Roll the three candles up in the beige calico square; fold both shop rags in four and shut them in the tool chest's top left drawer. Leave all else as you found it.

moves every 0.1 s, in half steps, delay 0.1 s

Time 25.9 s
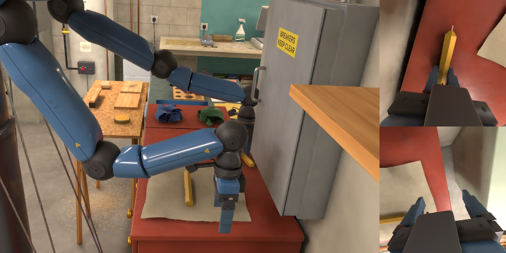C524 R528646432500600500505500400094e452610436 L557655537500600499406500466024e480575542

L483464485500502500500
L470466472502504500500
L457470459502506500500
L446482448500506500500
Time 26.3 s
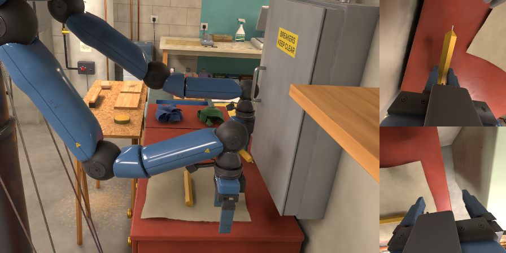C524 R528646432500600500505500400094e452610436 L552648532501600500405501468024e470589539

L437494439500508502500
L432500433500510502500
L432500431500510500500
L430500431500510500500
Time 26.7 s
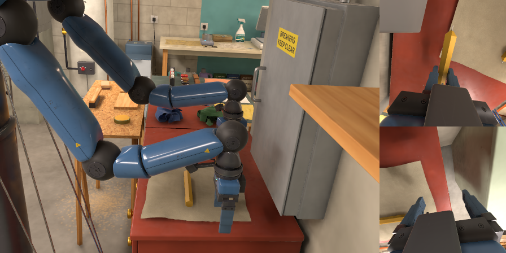C524 R528646432500600500505500400094e452610436 L540646521501600500404501474024e462598535

L430502433500510502500
L432502433500510502500
L432500431500510500500
L432500431500508500500
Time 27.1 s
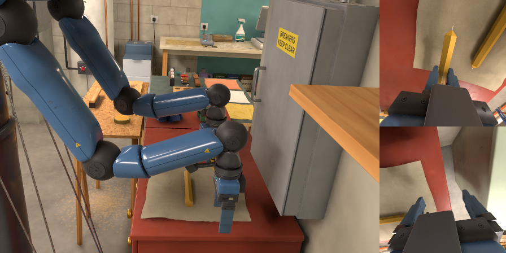C524 R528646432500600500505500400094e452610436 L525647506501600501402501481024e450606529

L430500433500510502500
L432500433498510502500
L432502433498510500500
L439504441500508500500
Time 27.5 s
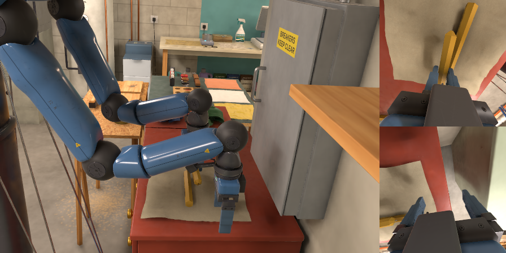C524 R528646432500600500505500400094e452610436 L509647490500600500401500488024e441610525

L448506448500506500500
L463512463500506502500
L478516476
L491522489
